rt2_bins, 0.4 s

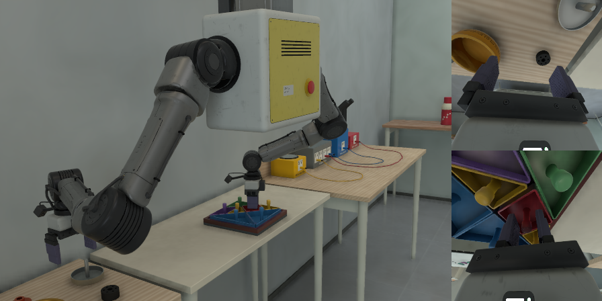R 312 -402 812, 0 0 -100, 45 -89 0, 32. L 346 383 905, 0 0 -100, 0 -100 0, 94. Base. Camera -602 995 1357, 59 -79 -19, -81 -59 -4

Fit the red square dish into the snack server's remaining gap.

0 128 128 166 128 128 128 167 128 128 128 128 128 128 0 128 128 128
